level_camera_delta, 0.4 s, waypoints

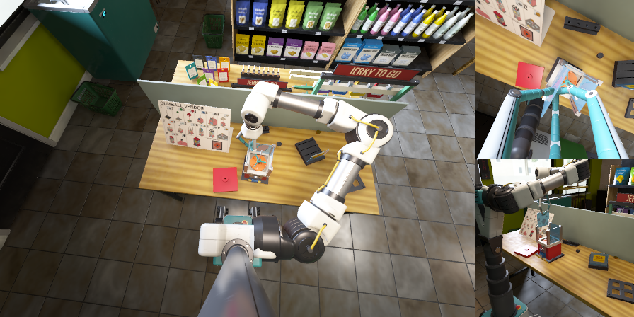R 54 781 368, 0 100 2, 98 0 -22, 0, tips 0 -6 198, 5 3 198, -3 4 198. Base. Camera 1126, 0 93 36, 100 0 0

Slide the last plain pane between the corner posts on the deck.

R500545500499500500539t500523491i471483483m530481482
